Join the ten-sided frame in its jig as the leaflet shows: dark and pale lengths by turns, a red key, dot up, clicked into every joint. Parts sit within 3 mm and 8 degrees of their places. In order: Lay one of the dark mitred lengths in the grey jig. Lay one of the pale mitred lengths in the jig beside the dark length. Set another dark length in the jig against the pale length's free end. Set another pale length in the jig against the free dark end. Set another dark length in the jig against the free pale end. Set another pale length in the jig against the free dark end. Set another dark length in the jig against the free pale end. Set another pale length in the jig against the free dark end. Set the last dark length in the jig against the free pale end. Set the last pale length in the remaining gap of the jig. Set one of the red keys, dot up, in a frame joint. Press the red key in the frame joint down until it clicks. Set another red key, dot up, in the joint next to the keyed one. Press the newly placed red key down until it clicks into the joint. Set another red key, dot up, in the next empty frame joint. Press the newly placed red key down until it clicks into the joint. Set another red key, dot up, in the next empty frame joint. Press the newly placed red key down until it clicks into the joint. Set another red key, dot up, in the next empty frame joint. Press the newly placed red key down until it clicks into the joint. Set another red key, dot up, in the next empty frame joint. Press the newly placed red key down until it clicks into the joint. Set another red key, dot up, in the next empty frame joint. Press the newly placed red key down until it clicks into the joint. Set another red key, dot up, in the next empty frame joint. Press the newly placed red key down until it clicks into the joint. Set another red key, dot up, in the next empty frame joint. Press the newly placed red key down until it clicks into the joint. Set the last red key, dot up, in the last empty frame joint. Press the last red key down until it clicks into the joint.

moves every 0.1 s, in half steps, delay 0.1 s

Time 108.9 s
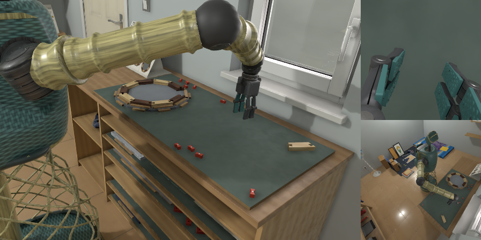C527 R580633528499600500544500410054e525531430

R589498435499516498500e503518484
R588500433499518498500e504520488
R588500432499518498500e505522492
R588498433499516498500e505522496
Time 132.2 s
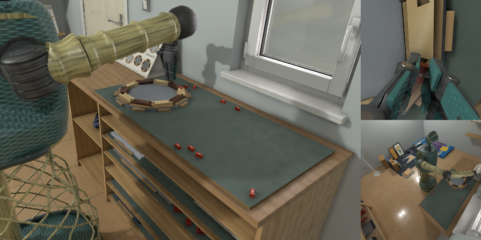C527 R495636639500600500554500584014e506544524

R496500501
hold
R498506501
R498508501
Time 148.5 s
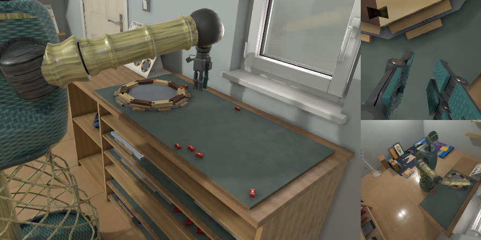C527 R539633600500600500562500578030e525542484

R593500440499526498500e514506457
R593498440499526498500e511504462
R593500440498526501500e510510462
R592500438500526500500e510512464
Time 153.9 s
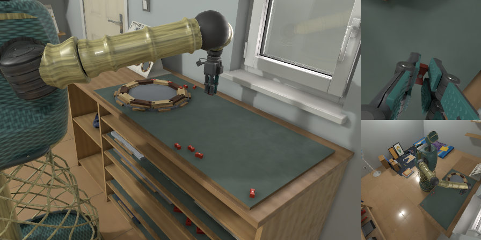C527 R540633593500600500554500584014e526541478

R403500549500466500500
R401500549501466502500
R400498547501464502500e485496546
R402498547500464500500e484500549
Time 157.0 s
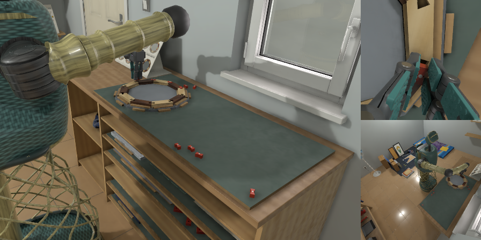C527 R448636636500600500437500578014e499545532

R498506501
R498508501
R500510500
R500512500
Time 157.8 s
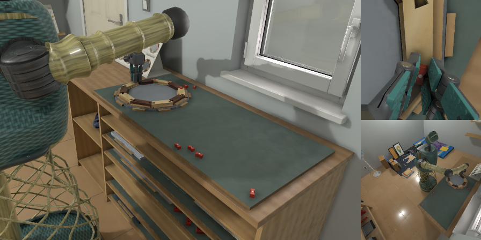C527 R448639636500600500437500578014e499547532

R500500500500500500510
R500500500500500500508
hold
hold
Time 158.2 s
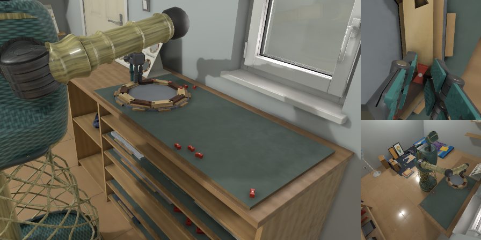C527 R448639636500600500437500578022e499547532

R500496500
R500492500
R500490500500500500478
hold
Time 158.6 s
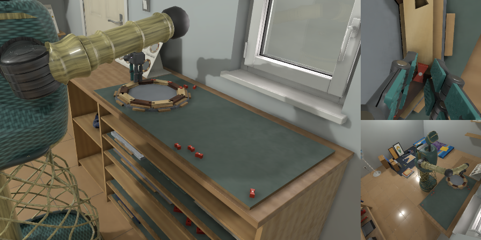C527 R448638636500600500437500578010e499546532

hold
hold
R498502501
R498506501
R500508500
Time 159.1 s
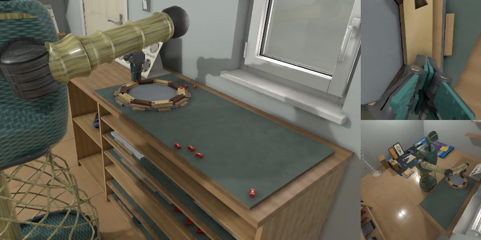C527 R448638636500600500437500578000e499546532

R500506500e504512499
R499504498e504510499
hold
hold
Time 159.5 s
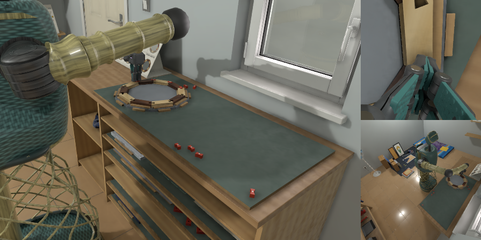C527 R448639636500600500437500578000e499547532

R500504500
hold
R500506500
R500512500
R500518500
R500524500
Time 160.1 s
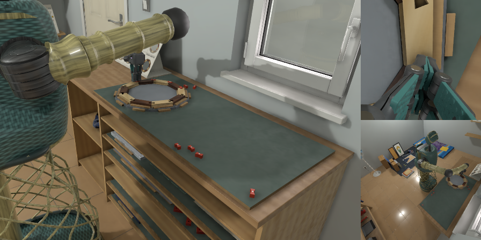C527 R448639636500600500437500578000e499547533

R500524500
R500526500
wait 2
R500512500
R500498500498500501524
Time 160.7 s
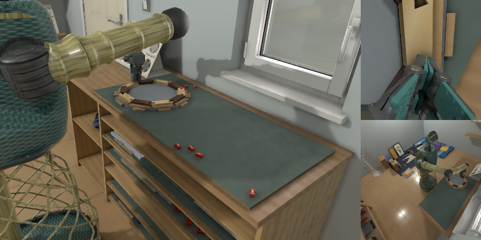C527 R448639636500600500437500578000e499547533

R500486500
R500476496500502500500e505492492
R508470476502512499500
R521472452500524500500
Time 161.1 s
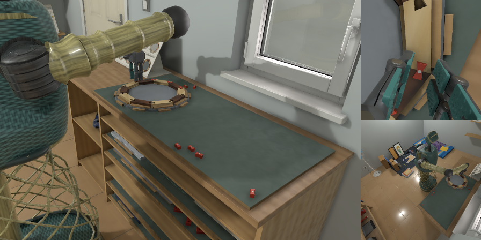C527 R448636635500600500439500579030e499546532

R530480425500530500500e540468436
R536494406500532500500e549472420
R539500398500530500500e550478416
R541500397498530501500e547476413
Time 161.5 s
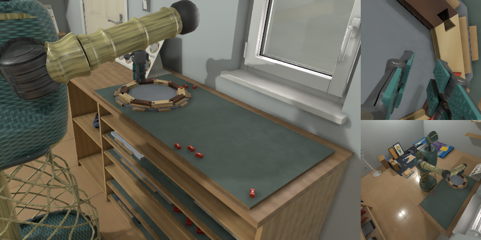C527 R456633615500600501460499592030e510538514

R541500397498530501500e543474408
R540500396498530501500e538478407
R540500394498532501500e535480404
R541498397498532501500e534484400
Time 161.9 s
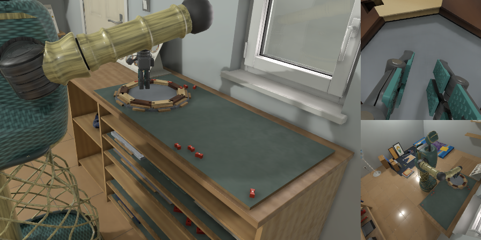C527 R465632593500600501482499598030e519532493

R541500397498530501500e529486400
R541502397498530501500e524486397
R540500396498530501500e519488395
R539500396498530501500e516492392
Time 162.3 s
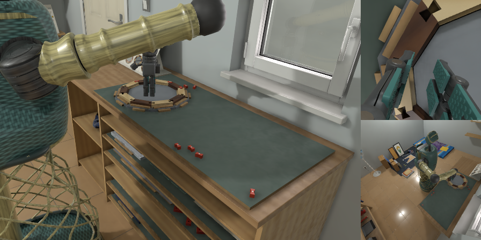C527 R474633570500600501505499600030e524530470

R539500398498530501500e511494391
R539500398498530501500e507500391
R541500397497532499500e503500386
R541500397497532499500e498502384
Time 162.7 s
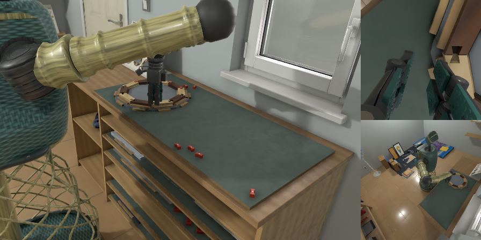C527 R481632551500600501525499597030e526529452

R541500397498530501500e492508379
R541500397498530501500e486512375
R541500397498530501500e480516375
R541500397497530499500e475520373
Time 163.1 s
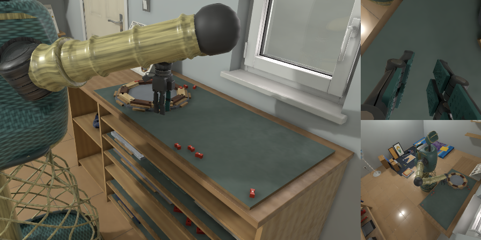C527 R490633529500600501547500588030e524531425

R540500396497530499500e466524374
R541500397497530499500e461530370
R541500397498530501500e453538372
R542500399498532501500e447544379
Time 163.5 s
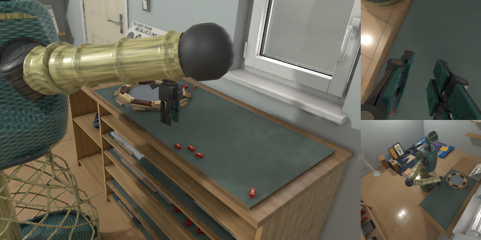C527 R500632504500600501568500574030e514539389

R538508405497532499500e447548390
R532514420497530499500
R520522446497526499500
R512526468497522499500
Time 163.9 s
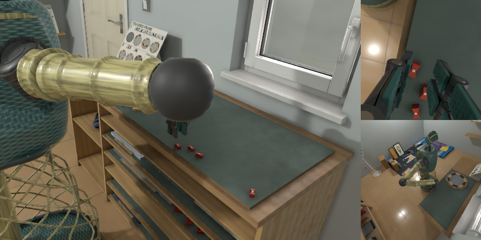C527 R507635487500600501582500557030e504549370

R506518487
R503506497498504501500
hold
hold
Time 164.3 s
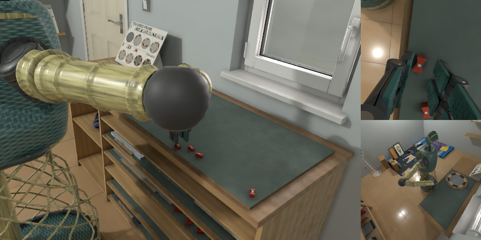C527 R508638485499600500585501552030e503550368

hold
R499500503
R499508503499500498490
R498522501
R497526499
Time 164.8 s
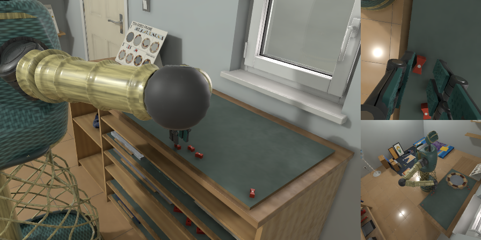C527 R508640485500600500585500552020e504550369

R500518500
R501510502
R498510501
R498510501
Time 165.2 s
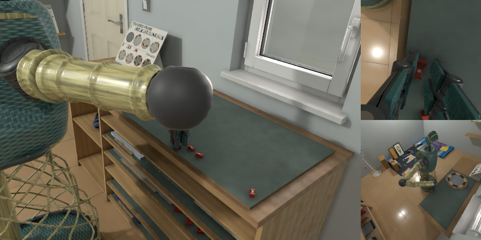C527 R508643485500600500585500552020e505550370

hold
R500502500
R500500500500500500480
hold
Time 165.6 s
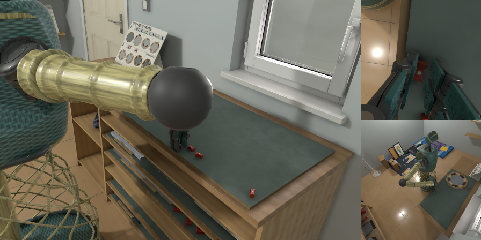C527 R508644485500600500585500552017e505551370

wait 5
R498500501
hold
hold
R499488503
R497474503
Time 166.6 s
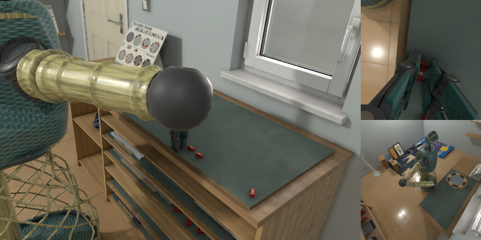C527 R508644485500600500585500552014e505550370

R490456514500506500500e500490500
R483446530500512500500
R468456559500516500500
R455474585500516500500
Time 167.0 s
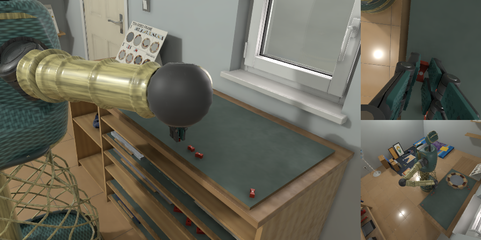C527 R505635489501600500588500547014e508545376

R447488598500516500500e556446618
R446496601501516502500e553456626
R446500601501514502500e548464631
R446500601503514501500
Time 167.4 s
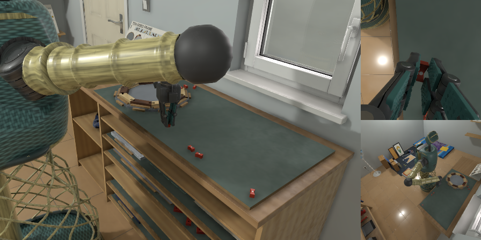C527 R494632510500600499593500536014e519534404

R444500602503516501500
R444500602503516501500e523474637
R444500604502516499500e518484636
R446500601502516499500e510486633
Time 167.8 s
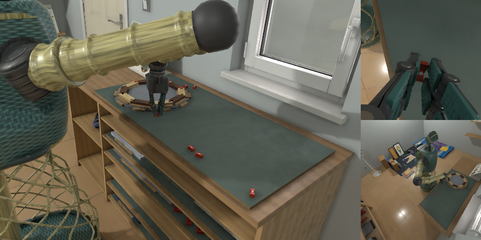C527 R482632532500600499597500525014e525527434

R444500602503514501500e503488629
R444500602503514501500e496490627
R446500601501516502500e490494623
R446500601501516502500e483496621
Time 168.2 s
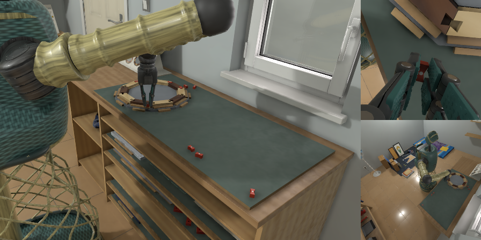C527 R469633553500600499599500514014e524525463

R446500601502516499500e479498616
R446500601502516499500e474502614
R446500601502516499500e470504609
R446500601503516501500e464504605
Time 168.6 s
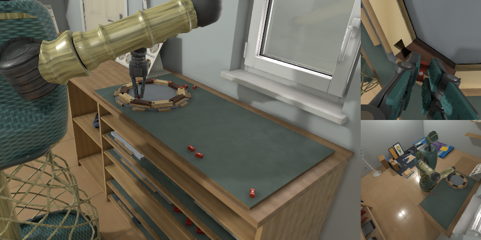C527 R458633575500600499600500502014e518525488

R446500601503516501500e461506602
R447500600502514499500e457508599
R447500600502514499500e452510596
R447500598502516499500e452512590
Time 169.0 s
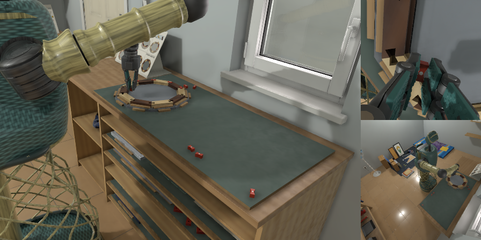C527 R447633594500600499600500492014e511526505

R453500586503516501500e456512576
R462504571502516499500e461510561
R477510547502514499500
R488514526502510499500
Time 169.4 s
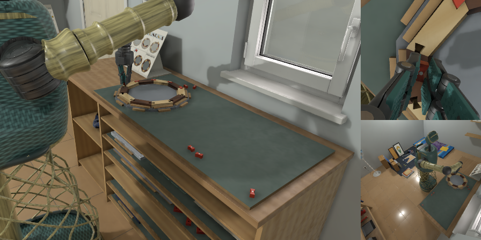C527 R437633613500600499598500480014e501528523

R495510510503506501500
R499504503
hold
hold
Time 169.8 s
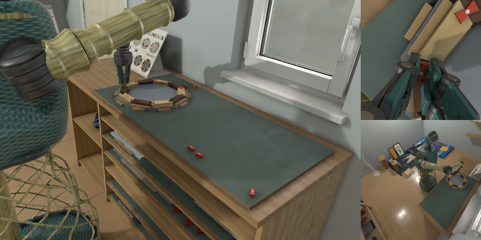C527 R435635616500600500597500475014e499529526

R501504497
R500510496500502500500
R501512497
R502512499
